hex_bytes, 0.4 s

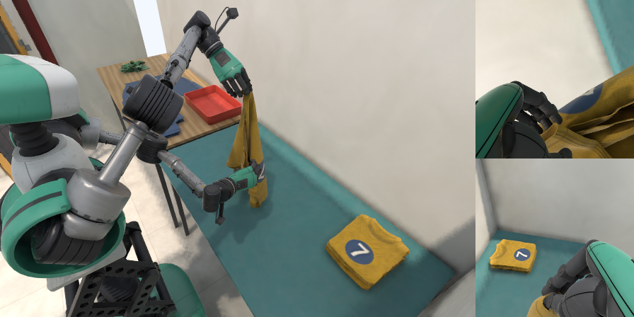R 23 351 718, 45 87 19, 38 0 -92, 0, tips 14 42 124, 21 49 125, 5 50 126, -12 47 122, -28 49 109. L 13 633 652, -2 28 96, -100 0 -2, 30, tips 16 -24 124, 21 -69 125, 4 -69 125, -12 -69 122, -28 -71 109. Base. Camera 1717, -1 66 75, 100 2 0

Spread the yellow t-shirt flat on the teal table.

800800800800800800FFF800800800800800800800800800800800800800800800800800800800800800CD27F47E080180082D800800850801800851800805857801800800800
